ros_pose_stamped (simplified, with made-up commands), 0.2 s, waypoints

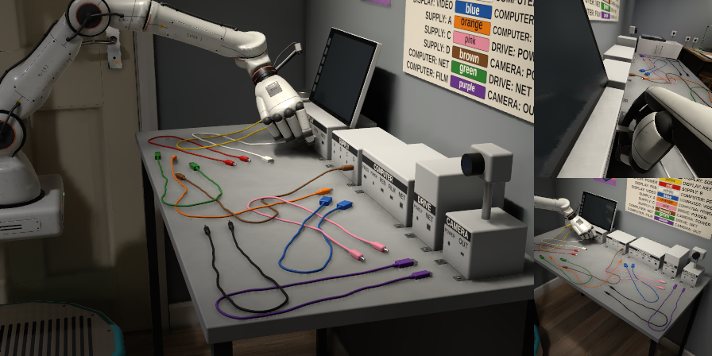R 807 -151 823, 45 -5 -89, -12 -99 0, 0, tips 20 52 153, 26 81 157, 9 64 89, -15 61 79, -31 59 72. Base. Camera 261 -1905 1327, 23 92 -31, 97 -24 -1
pose: {position: {x: 0.8074, y: -0.1506, z: 0.8227}, orientation: {x: 0.971, y: -0.058, z: 0.231, w: 0.014}}
gripper: {position: 0.0000}
thumb: {thumb_x: 0.0205, thumb_y: 0.0522, thumb_z: 0.1532}
index: {index_x: 0.0256, index_y: 0.0815, index_z: 0.1567}
middle: {middle_x: 0.0094, middle_y: 0.0642, middle_z: 0.0893}
ring: {ring_x: -0.0147, ring_y: 0.0610, ring_z: 0.0793}
little: {little_x: -0.0314, little_y: 0.0593, little_z: 0.0723}
base: {forward: 0.0000, left: 0.0000, turn_left: 0.000}

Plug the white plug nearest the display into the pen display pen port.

pose: {position: {x: 0.8083, y: -0.1502, z: 0.8226}, orientation: {x: 0.972, y: -0.056, z: 0.229, w: 0.014}}
gripper: {position: 0.0009}
thumb: {thumb_x: 0.0213, thumb_y: 0.0509, thumb_z: 0.1522}
index: {index_x: 0.0256, index_y: 0.0830, index_z: 0.1558}
middle: {middle_x: 0.0094, middle_y: 0.0644, middle_z: 0.0893}
ring: {ring_x: -0.0142, ring_y: 0.0607, ring_z: 0.0793}
little: {little_x: -0.0308, little_y: 0.0593, little_z: 0.0724}
